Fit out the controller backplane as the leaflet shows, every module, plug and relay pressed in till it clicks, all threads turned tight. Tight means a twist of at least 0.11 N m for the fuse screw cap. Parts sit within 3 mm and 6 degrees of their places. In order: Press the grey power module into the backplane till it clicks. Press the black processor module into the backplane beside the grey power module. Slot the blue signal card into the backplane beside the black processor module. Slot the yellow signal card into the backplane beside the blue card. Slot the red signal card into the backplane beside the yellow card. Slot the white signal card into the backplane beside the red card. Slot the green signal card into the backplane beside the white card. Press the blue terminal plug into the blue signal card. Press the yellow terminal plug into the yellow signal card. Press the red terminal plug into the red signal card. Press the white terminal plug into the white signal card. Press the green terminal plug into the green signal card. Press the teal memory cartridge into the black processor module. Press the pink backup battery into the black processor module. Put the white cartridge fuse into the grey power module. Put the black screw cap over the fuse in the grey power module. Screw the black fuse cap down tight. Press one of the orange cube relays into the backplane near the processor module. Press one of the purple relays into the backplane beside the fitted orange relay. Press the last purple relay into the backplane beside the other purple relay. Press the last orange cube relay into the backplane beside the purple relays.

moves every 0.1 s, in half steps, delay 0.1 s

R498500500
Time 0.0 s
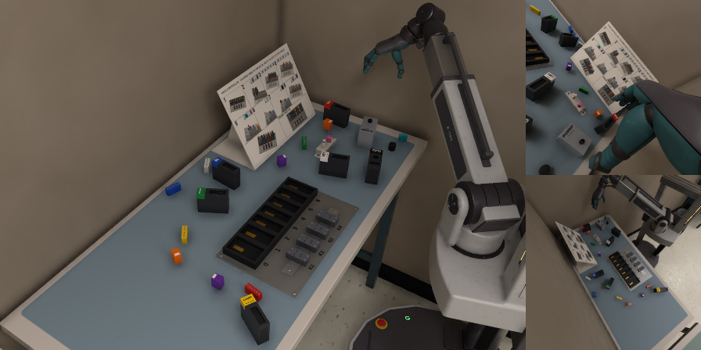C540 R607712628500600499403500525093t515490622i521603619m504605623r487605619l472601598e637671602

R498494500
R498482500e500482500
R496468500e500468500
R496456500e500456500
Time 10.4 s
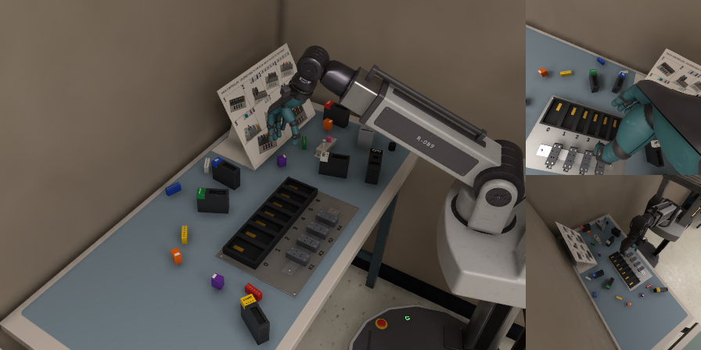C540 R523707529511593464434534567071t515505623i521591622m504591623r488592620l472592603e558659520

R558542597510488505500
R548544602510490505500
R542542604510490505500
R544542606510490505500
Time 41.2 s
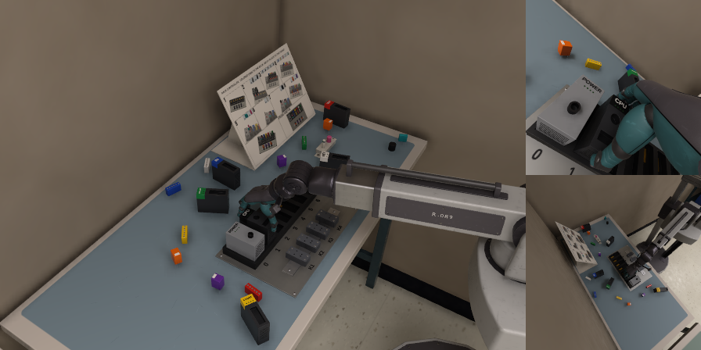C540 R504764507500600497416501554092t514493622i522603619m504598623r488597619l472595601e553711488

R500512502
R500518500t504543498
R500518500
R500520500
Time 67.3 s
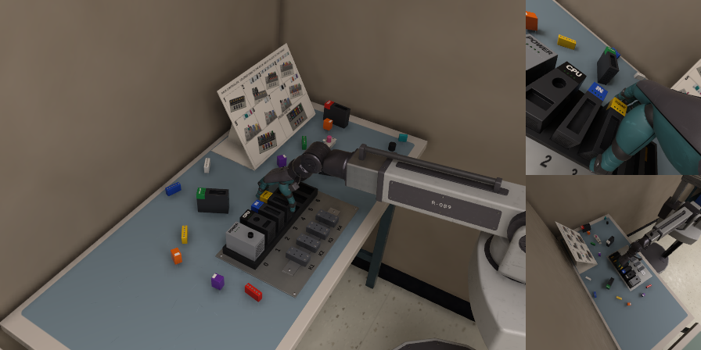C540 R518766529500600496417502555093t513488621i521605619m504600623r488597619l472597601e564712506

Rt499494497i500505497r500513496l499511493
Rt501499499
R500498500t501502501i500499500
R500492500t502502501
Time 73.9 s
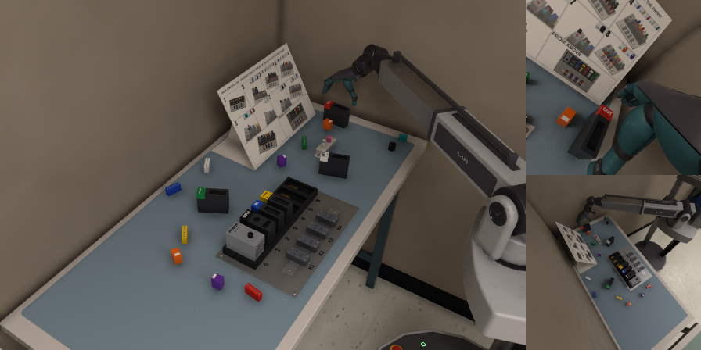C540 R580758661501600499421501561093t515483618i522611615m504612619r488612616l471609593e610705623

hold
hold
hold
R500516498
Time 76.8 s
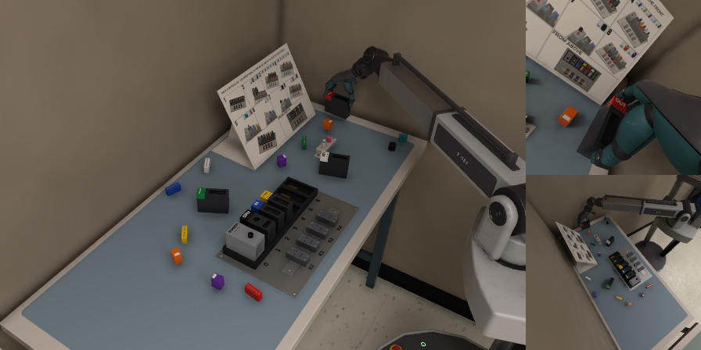C540 R580759661500600499421500562092t515496623i521605618m504601623r487597619l472596601e611707623

hold
R498498498
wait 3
R498500496
hold
R498498498
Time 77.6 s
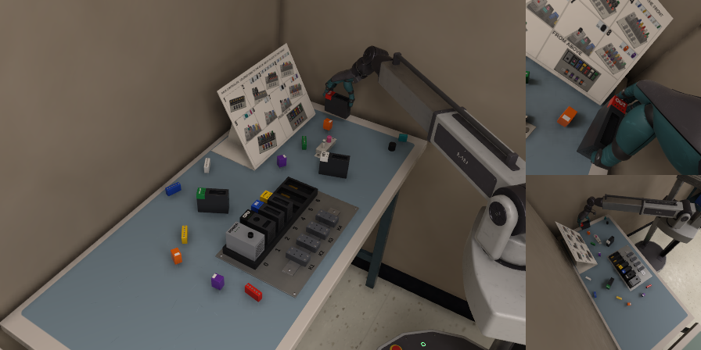C540 R580759661500600499421501561092t515496623i521605618m504601623r487597619l472596601e611707623

hold
hold
R494486496
R489476489
R476474470498500500500
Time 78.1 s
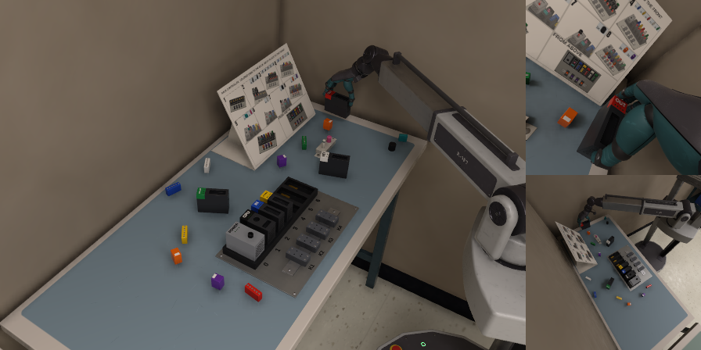C540 R580757660500600499421501561092t515496623i521605618m504601623r487597619l472596601e611706622

R462478451496498502500
R447486434496498502500
R436494421494498502500
R435498415494496504500
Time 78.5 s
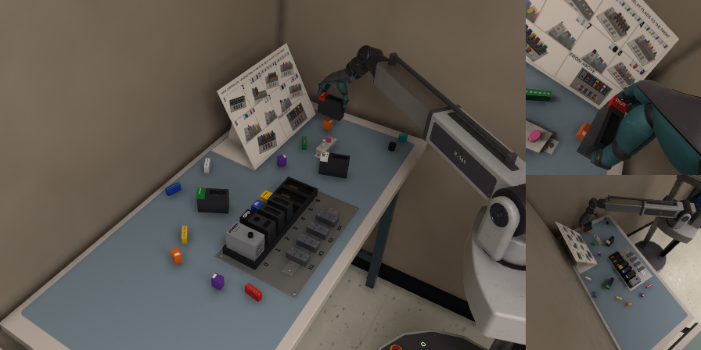C540 R571754648499600496421502561092t515496623i521605618m504601623r487597619l472596601e605702614

R437498415494496504500
R439498411494498502500
R441498411494498502500
R443498409492496503500
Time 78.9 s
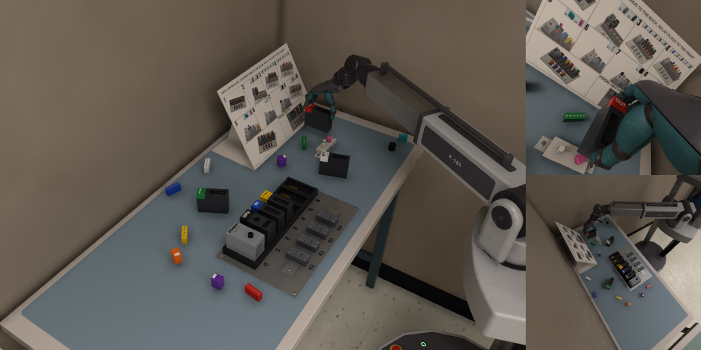C540 R558754629498600492419503559092t514496623i521605618m504601623r487597619l472596601e594702599

R447498409
R449498406494498502500
R452498404494498502500
R456498404494496504500
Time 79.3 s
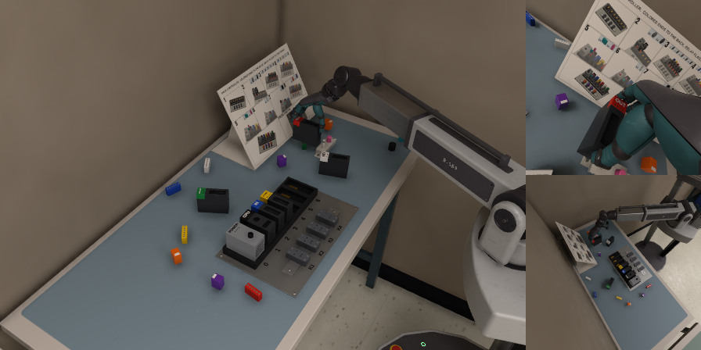C540 R546753608496599488418504557092t514496623i521605618m504601623r487597619l472596601e586702582

R460498402494496504500
R462498403494498504500t503544495i499475505m501482501
R464498401494498502500
R466498397494498502500
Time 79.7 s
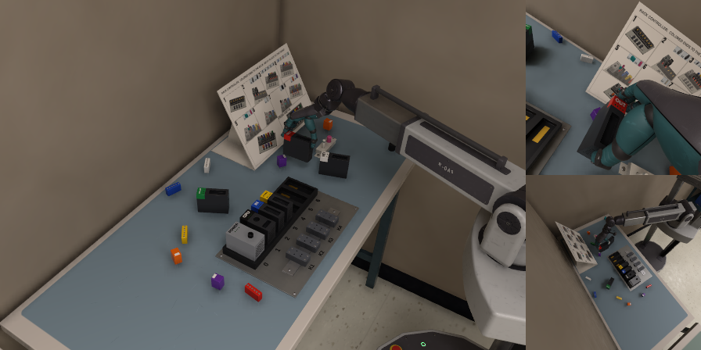C540 R537753586495599484417504556092t515496623i522605618m504601623r487597619l472596601e581702564

R470498401494498504500
R474500402494496504500
R476500402494496502500
R479498410494498502500
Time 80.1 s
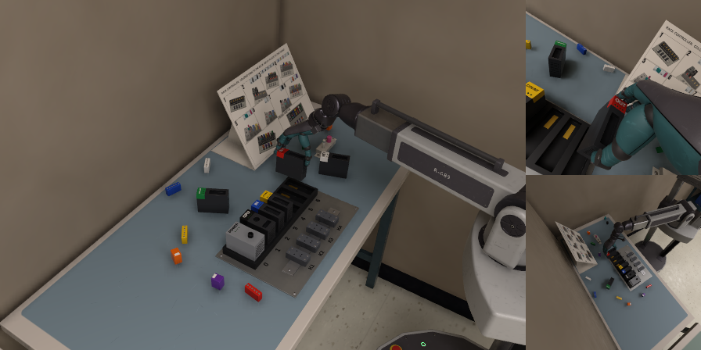C540 R532753564493598480416505554092t515496623i522605618m504601623r487597619l472596601e577702546

R482498420494498502500
R485502433496498502500
R487508441496498502500
R492514453
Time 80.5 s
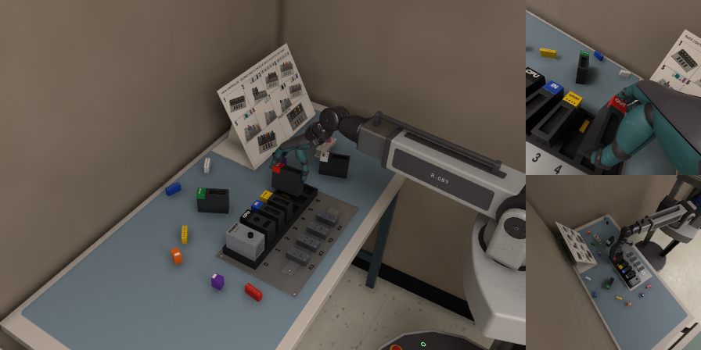C540 R528753547492597477415506553092t515496623i522605618m504601623r487597619l472596601e576703531

R494518469
R495518484498500500500
R496514496
R498508500
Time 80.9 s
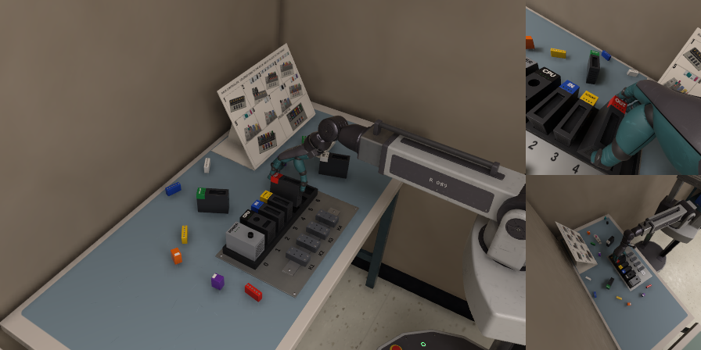C540 R527757541492597476415506552092t515496623i522605618m504601623r487597619l472596601e576706525

R500502500
hold
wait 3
R500500502
R500500504
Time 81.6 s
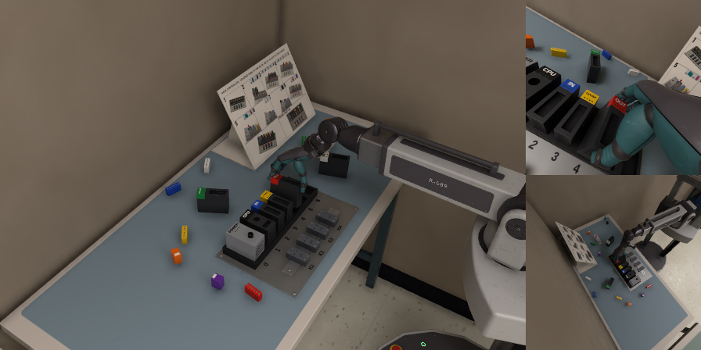C540 R527758541492597476415506552092t515496623i522605618m504601623r487597619l472596601e576706525

hold
hold
hold
R498506500498500502500
R498514502
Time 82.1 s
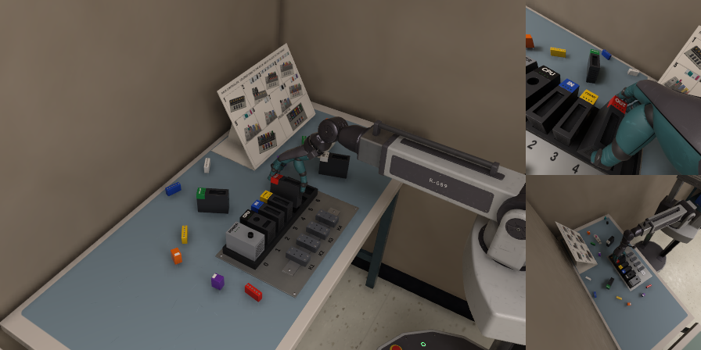C540 R527758541492597476415506552092t515496623i522605618m504601623r487597619l472596601e576706526

R498516504
R498514504500500502500
R499508508
R499504512t502543495i498474505
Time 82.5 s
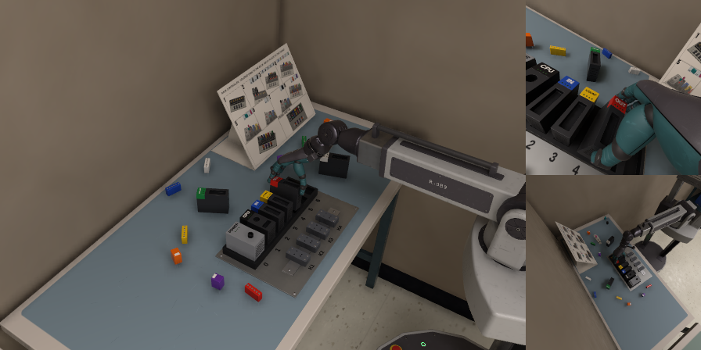C540 R527761541491596475415506552092t515496623i522605618m504601623r487597619l472596601e576710526

R501502508504500504500
R504504500507502507500
R499506490514502499500
R491506483521502490500
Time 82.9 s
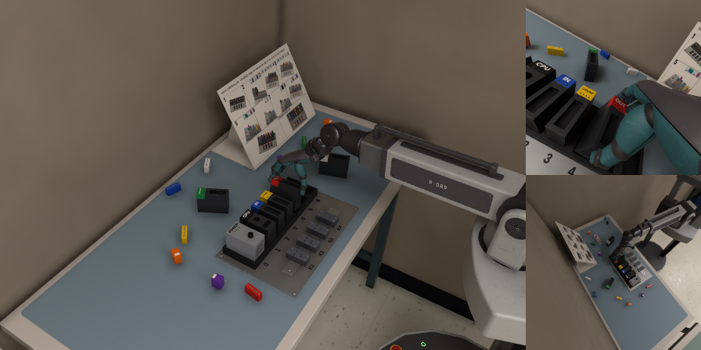C540 R527762543488597477415502553092t516496623i521605618m504601623r487597619l472596601e578711526

R487506481523502488500
R487506481519502489500
R493506487511500493500
R496504496
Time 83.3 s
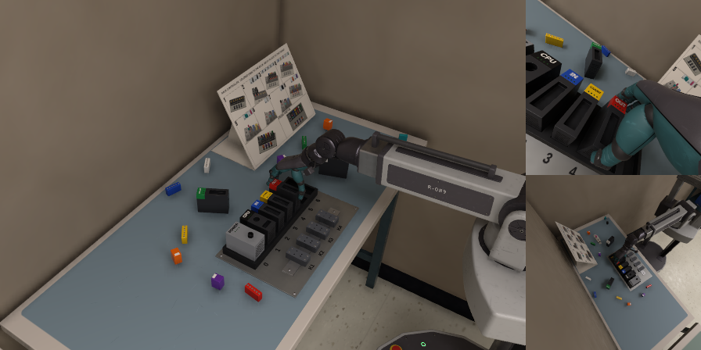C540 R526763539495600492416500554092t515496623i521605618m504601623r487597619l472596601e574711517

hold
hold
R500506502
R500510502
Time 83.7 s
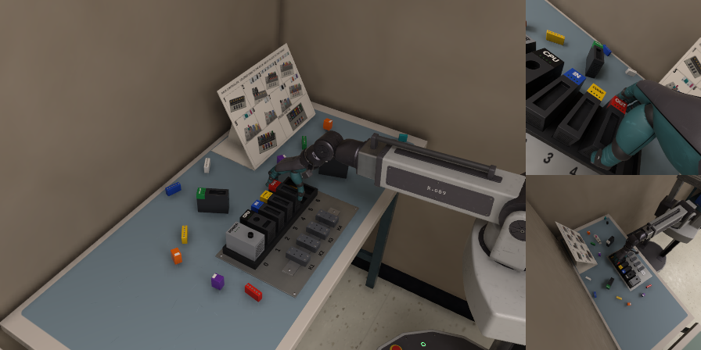C540 R526764539496600494416500554092t515496623i521605618m503601623r487597619l472596601e573711516

R498514500498498500500
R498518500
R500518502
R498520500
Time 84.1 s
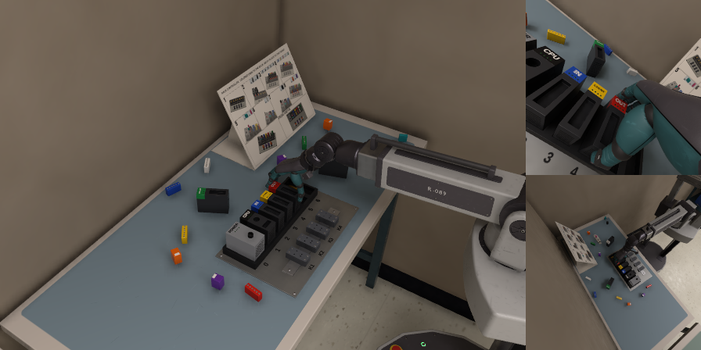C540 R526765539496600493415500553092t515496623i521605618m503601623r487597619l472596601e573712516

R498516500t501542495i500473505m501482500
Rt503547494i499477505m501485500
R498510500
R498504500t502536498i499482504m500489501l501499501
R498500500t500512501i500494502m500496501l500500501
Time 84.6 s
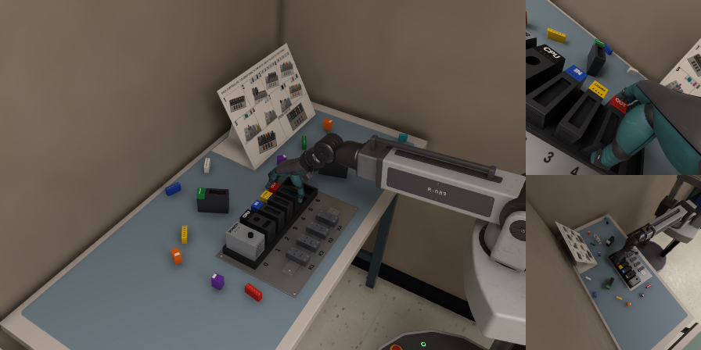C540 R526766539496600493415500553092t515496623i521606618m503601623r487597619l472596601e573713516

R498498500t500499500i501500500m500500501
Rt500499500i500501500r500501500l499501499
Rt500499500m501500500r500502500l500501499
Ri500501500m500501500
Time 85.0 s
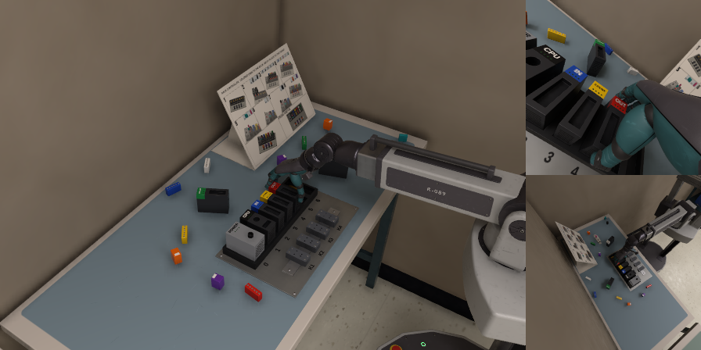C540 R525766539496600493415501553093t514494623i522607618m503603623r487598619l472596601e573712516

Rt500498499i500504498m500503499r500504500l500503498
Rt500492496i500507495m500509495l500510494
Rt500491496i500505496r500510498l500510494
R500500502i500500499m501505497r500511496l500508495
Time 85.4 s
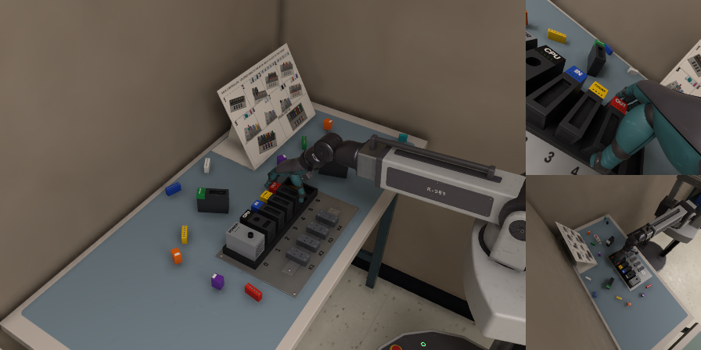C540 R525765539497600493415501553093t514491621i521611616m503607622r487602619l472600599e573712516

hold
R500494502t501498499i500497501
R502484504
R515478517500498500500
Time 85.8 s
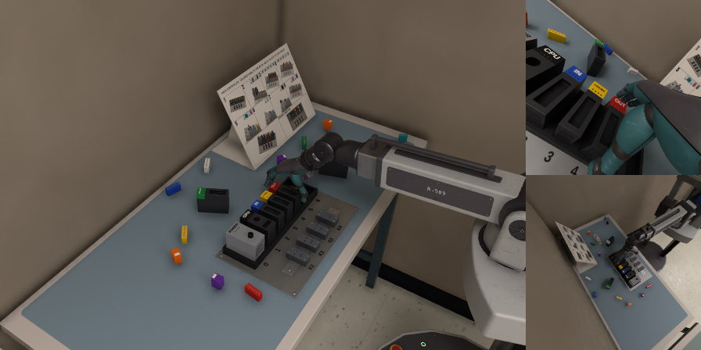C540 R526765539497600493415501553093t515484618i521611615m504612619r487612616l472608594e573712516

R533478537502494500500
R550482554502490498500
R563488567502488498500
R570494576504486498500
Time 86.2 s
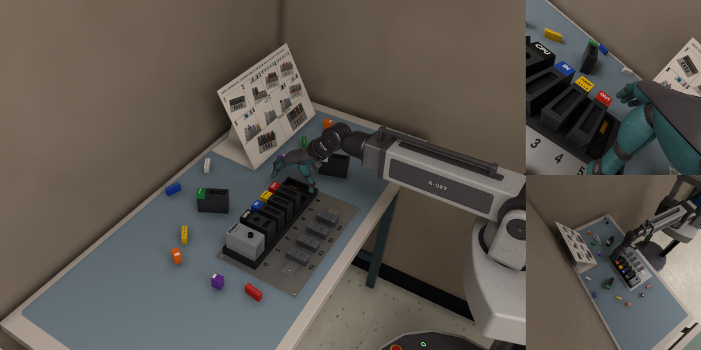C540 R533760546497600494413500549093t515483618i521610615m504612619r487613615l472608594e579708523

R574496578504484498500
R574496578504484496500
R572496578504486496500
R568496576504488496500
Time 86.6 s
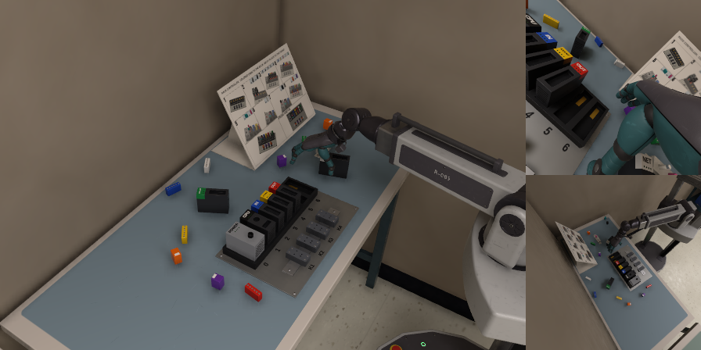C540 R549759563498600496408500539093t515483618i521610615m504612619r487613615l472608594e592707538

R565496571504488496500
R557496563502488498500
R548498552502490498500
R535498537502494496500
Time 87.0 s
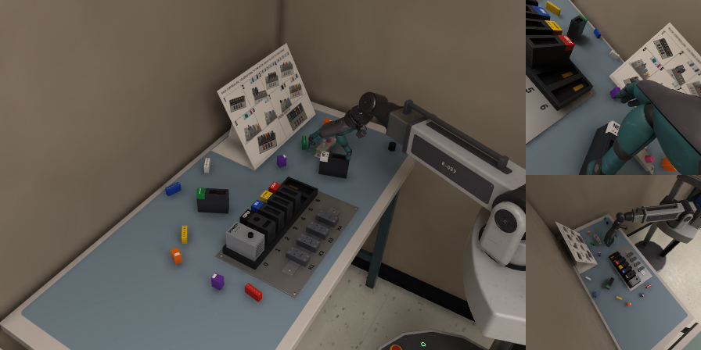C540 R563758579499600499404500529093t515483618i521610615m504612619r487613615l472608594e603706553

R522498524502496498500
R511500515
hold
hold
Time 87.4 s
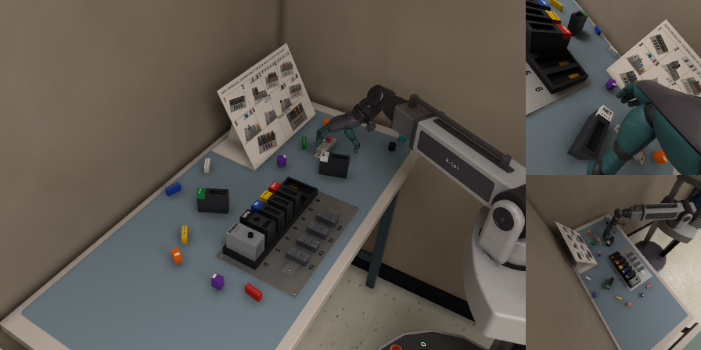C540 R569757585500600500403500526093t515483618i521610615m504612619r487613615l472608594e608705559

hold
hold
hold
R496500500
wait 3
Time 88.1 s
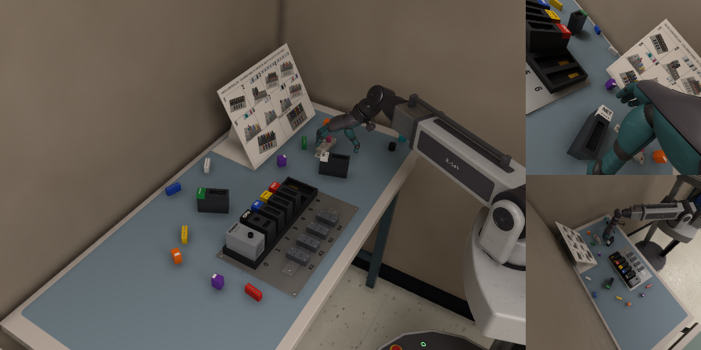C540 R569757585500600500403500526093t515483618i521610615m504612619r487613615l472608594e608705559

R500516498498498498500
R500534498t500501501i500499501m500499501r500498501l500499501
R498546500t500505503i500496503m500496503r500495503l500496503
R498550500m500495503
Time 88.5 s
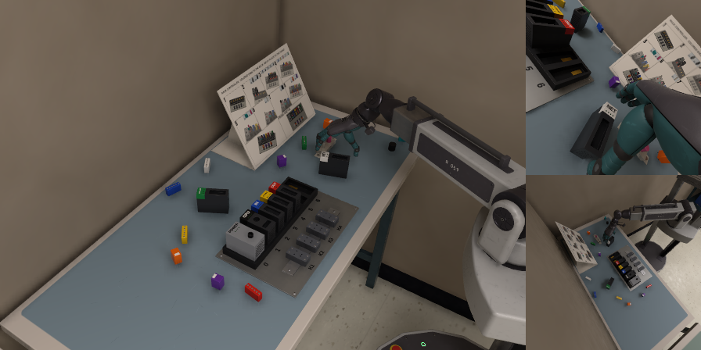C540 R570762585501600499403501525093t515484618i521610615m504611619r487612616l472608594e608708559

R498538500i500494503m500495503r500495503l500494504
R498524500i500493503m500494502r500494502l500494504
Rt500501501i500496502m500495501r500494501
Rt500502501i500498501m500495500l500497502
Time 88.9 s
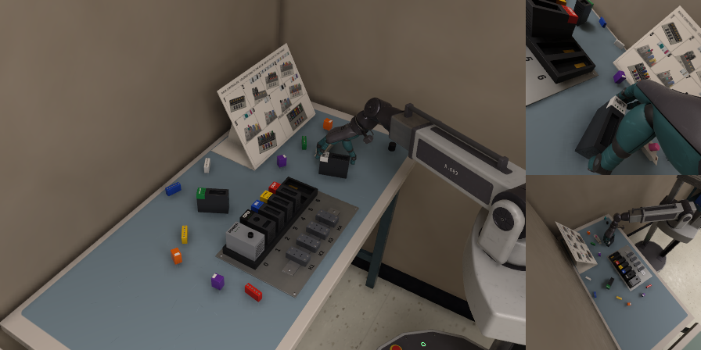C540 R569769585501600499403501525093t515489621i521606618m504604623r487605619l472601599e607715559

Rt500499499m500496500r500495500l500497502
R498502500m500496500r500495500l500496502
Rt500498499m500495500r500495500
Rr500496500l500496502
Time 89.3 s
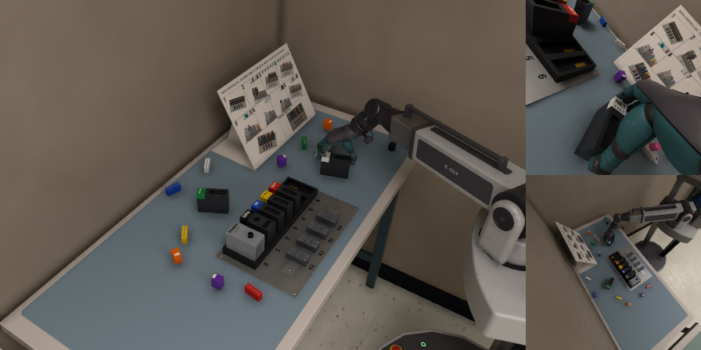C540 R569770584501600499403501525093t515488620i521605619m504599623r487598620l472596601e607715559

Rm500495500r500496500
Rt500508502i500495502m500499500r501500500l500501500
Rt500526503i500487503m500494500r500501500
Rt501542501i499479504m500489500
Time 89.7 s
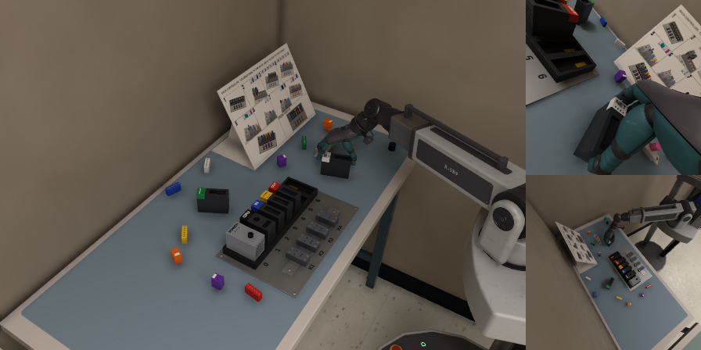C540 R569770584501600499403501525093t515489621i521603619m504597623r488595620l472594602e607715559

R498498500t501543499i499478504m500486500
R498492500t502546499i499476504m500482499r500499500l500499500
R498484500t502545499r500497500l500497501
R498476500
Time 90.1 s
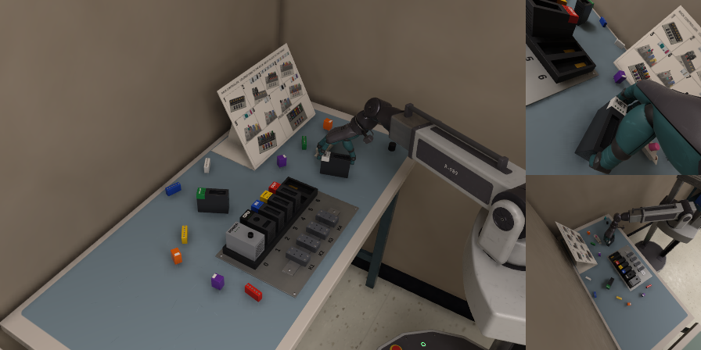C540 R570769584501600499403501525092t515491622i521601620m504596623r487595620l472595602e607715559

R498466500
R498458500
R498464500
R498474500
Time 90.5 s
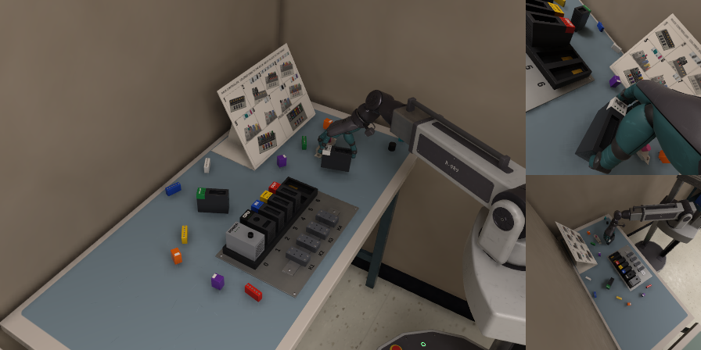C540 R570761584501600499403501525092t515491622i521601620m504596623r487593620l472593603e608709559

R498486500
hold
hold
hold
R491498493498500500500
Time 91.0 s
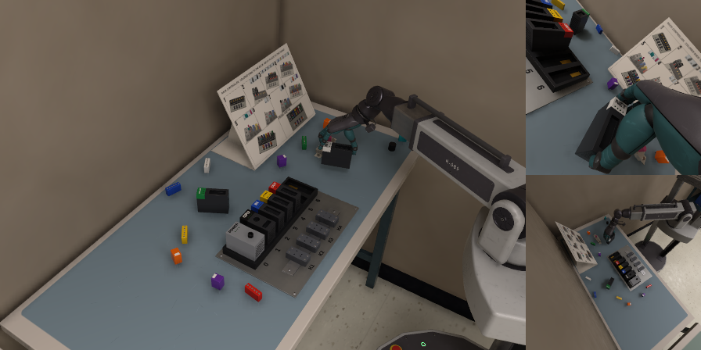C540 R569759584501600499403501525092t515491622i521601620m504596623r487593620l472593603e608706559

R481496484496504502500
R466494473494508502500
R451492460492510501500
R436490447490514503500
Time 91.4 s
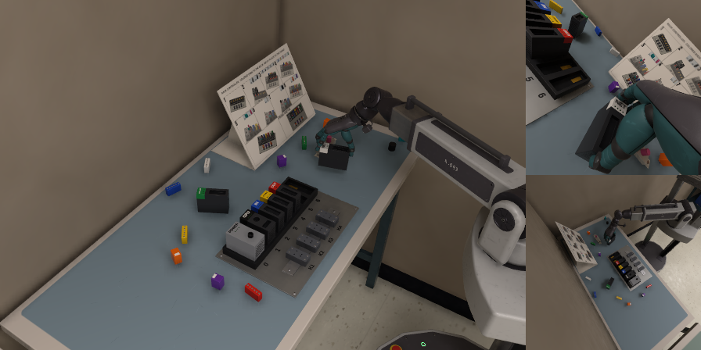C540 R566758581500600496404501528092t515491622i521601620m504596623r487593620l472593603e605706556

R427490438488516503500
R427490436486516503500
R427488438486518503500
R434490445488516503500
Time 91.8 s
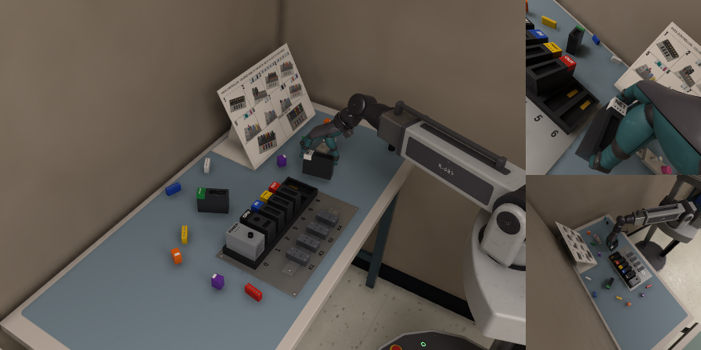C540 R551756568498599487408503539092t515491622i521601620m504596623r487593620l472593603e593704546

R440492449488512503500
R449496458490510501500
R457502464492510501500
R466510473494508502500
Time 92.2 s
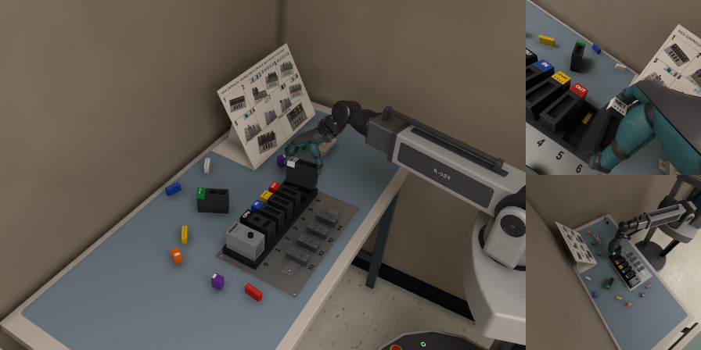C540 R538754556496598479412506548092t515491622i521601620m504596623r487593620l472593603e583703538

R477516482496504500500
R489516491496502500500
R494512498
R498506500
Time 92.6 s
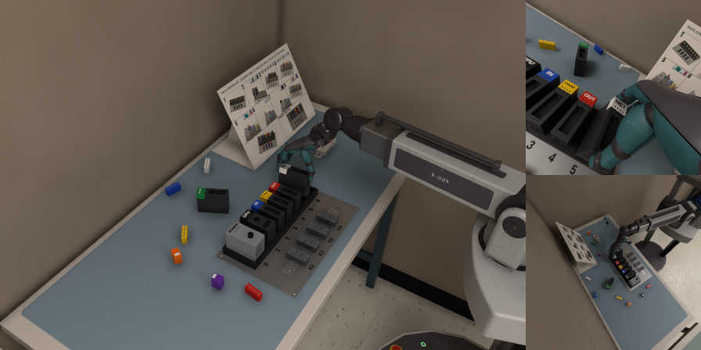C540 R533757552495597476415508551092t515491622i521601620m504596623r487593620l472593603e579706535

hold
Rt502545499m501483500
hold
hold
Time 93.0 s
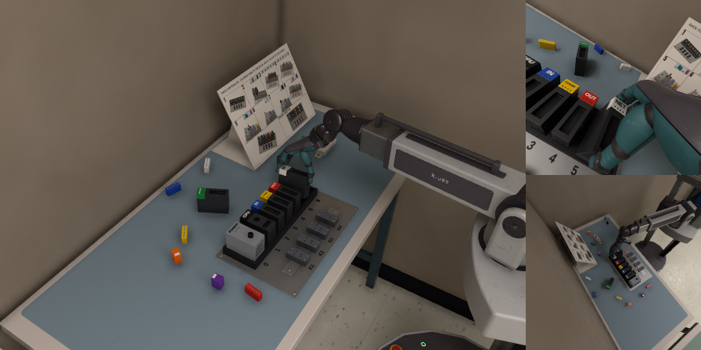C540 R532758551494597476414508551092t515491622i521601620m504596623r487593620l472593603e579706535

hold
hold
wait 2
R500506502502502500500
R498514504
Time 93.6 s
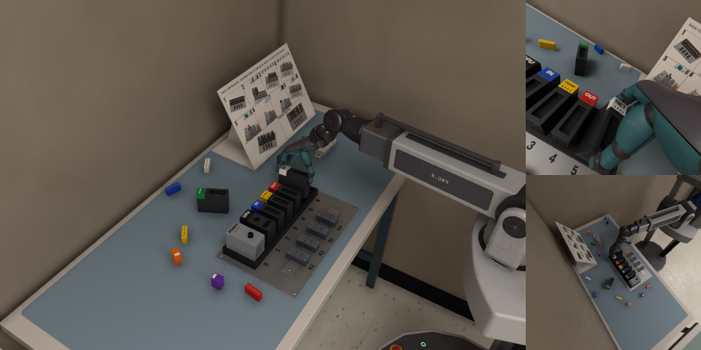C540 R532758552494597476415508551092t515491622i521601620m504596623r487593620l472593603e579706535

R498516504502502498500
R498516504
R497510508
R499502512500500502500
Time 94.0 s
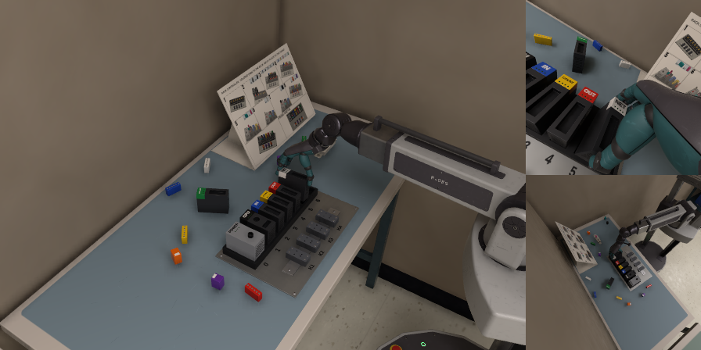C540 R532762552494597477415507553092t515491622i521601620m504596623r487593620l472593603e578709534

R501500508502500504500
R504504500508502505500
R499506490516502499500
R491506483521502492500
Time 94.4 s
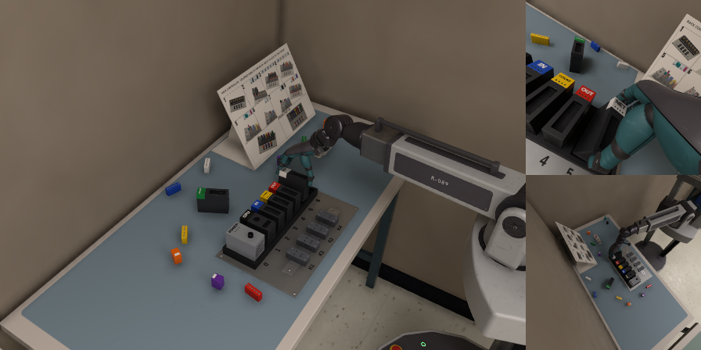C540 R533763553492598481416503554092t516490622i521601620m505595623r487593620l472593603e580710534

R487506481521502488500
R489506483519502489500
R493506489511500493500
hold
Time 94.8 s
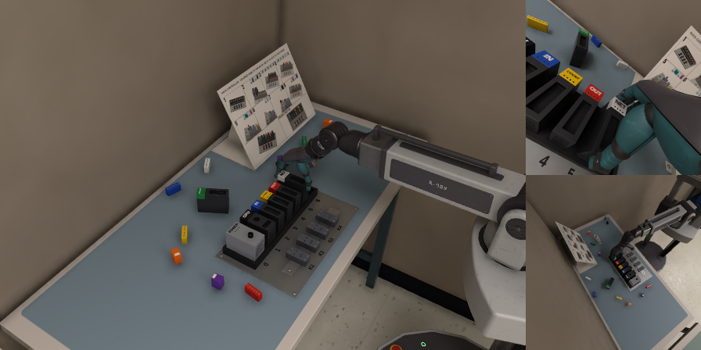C540 R531764550499600496416502555092t515490622i521600620m504595623r487593620l472593603e576710525

hold
R500504500500500500500t501544499i499478503
hold
hold
R498506500
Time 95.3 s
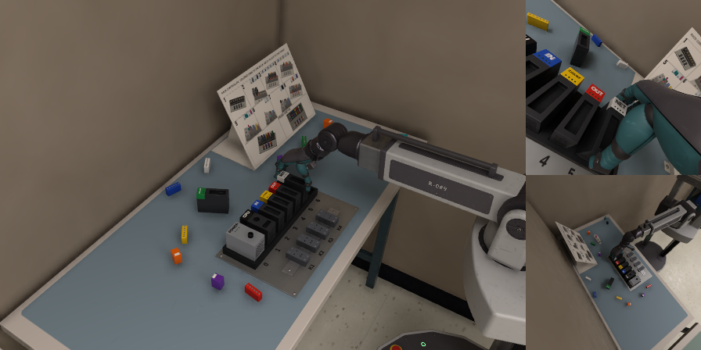C540 R531764550500600496416502555092t515491622i521600620m504596623r487593620l472593603e576710524

R498510502
R498516502
R498518500
R498518500500500498500
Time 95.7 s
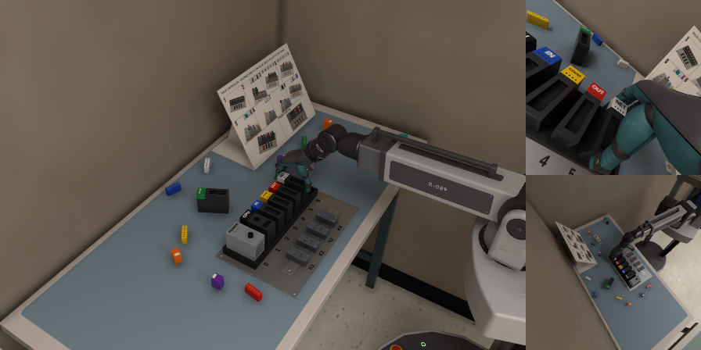C540 R531765550500600496416502555092t515490622i521599620m504595623r487593620l472593603e575711524

R498520502
hold
hold
R500508500t503544499
R500504500t502534502i499485503m500487500
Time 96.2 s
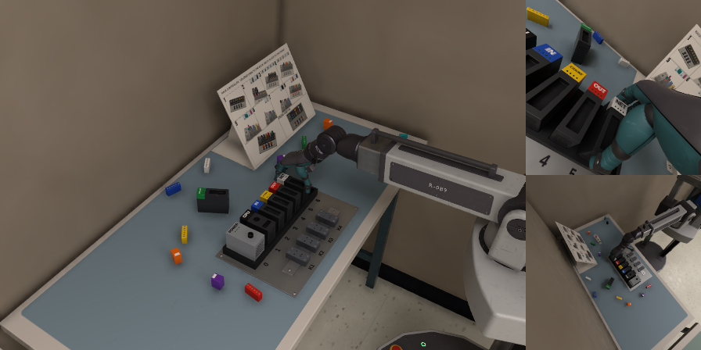C540 R531766550501600497417502555092t514490622i521599620m504595623r487593620l472593603e575712524

R500500500t501511502i500495501m500496500
R500498500t500499500i500499500m500501500
R498498502t500499499i500499500r500501500l500501499
Rt500499499i500500499r500502500l500502499
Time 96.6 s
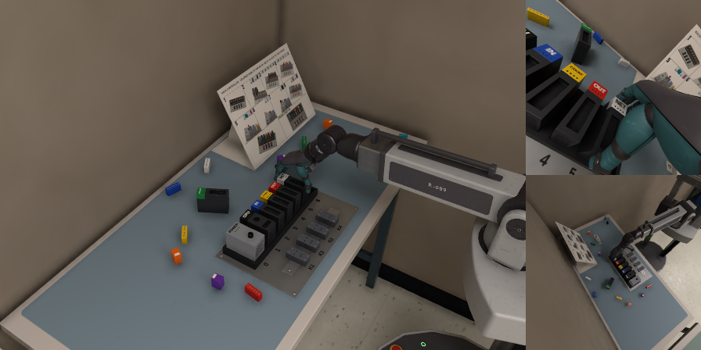C540 R531766550501600497416502555093t515490622i521601620m504597623r487593620l472593603e575712524

Rt500499499i500501499m500501500
R500498500t499498498i500503498m500503500r500504500l500504498
Rt503493496i500508496m500509499r500509500l500510495
Rt498493496i500508496m500512497r500512499l500511494
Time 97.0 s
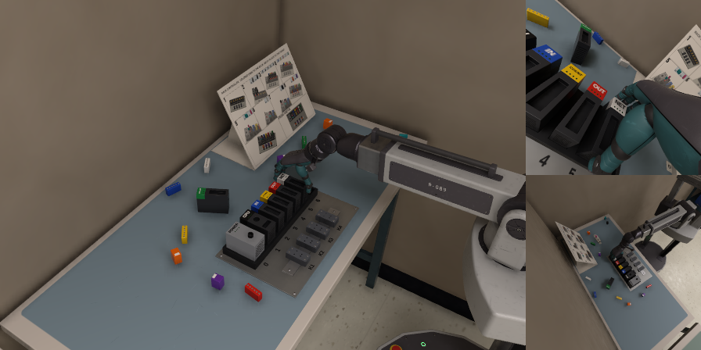C540 R531766550501600497416502555093t515487620i521602619m504598623r487595620l472595601e575712524

Rt499496498m500511496r500512497l500509494
R498498500t499500500i500503499r500509496
R498488500t501502501r500506497
R494474500500498500500t501502501
